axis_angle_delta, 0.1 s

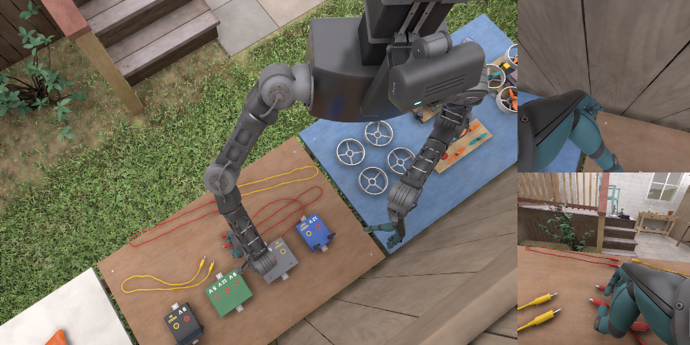R 404 -427 29, 13 -43 -89, -95 -31 1, 10, tips 17 29 107, 18 65 108, 6 43 74, -10 40 66. L 396 107 174, 25 -58 -78, -44 -78 44, 96, tips 15 12 123, 21 -106 124, 4 -106 125, -13 -107 122. Base. Camera 545 -295 1530, -28 -1 -96, 2 100 -2

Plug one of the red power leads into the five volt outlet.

right position: -0.5 -0.7 -1.3; gripper: 0.9; thumb: 0.0 0.0 0.0; index: 0.0 -0.1 0.1; middle: 0.0 0.0 -0.1; ring: 0.0 0.0 0.0
left position: 0.0 0.0 0.0
